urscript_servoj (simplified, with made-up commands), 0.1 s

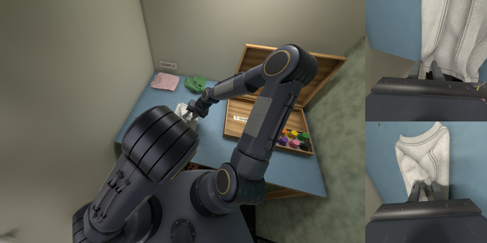R joints 16 37 9 110 -6 21 24, 477 -180 41, 21 36 -91, -46 -78 -42, 30. L joints -76 61 -28 115 -15 37 36, 313 -5 35, 21 36 -91, -46 -78 -42, 30. Torso joints 465. Base. Head -15 57. Camera 40 -20 705, 52 -14 -84, -26 -97 0
right: servoj([0.2860, 0.6480, 0.1657, 1.9207, -0.1072, 0.3744, 0.4238])
right: rq_move(185)
left: servoj([-1.3297, 1.0574, -0.4967, 1.9987, -0.2540, 0.6533, 0.6324])
left: rq_move(184)
set_torso([0.465])
set_base([0.000, 0.000, 0.0000])
set_head([-0.2613, 0.9951])

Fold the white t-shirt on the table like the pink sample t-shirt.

right: servoj([0.1968, 0.6601, 0.1109, 1.8957, -0.1236, 0.3963, 0.4885])
right: rq_move(173)
left: servoj([-1.2979, 1.0318, -0.4887, 2.0167, -0.2534, 0.6258, 0.6087])
left: rq_move(177)
set_base([0.000, 0.000, -0.0001])
set_head([-0.2586, 0.9951])
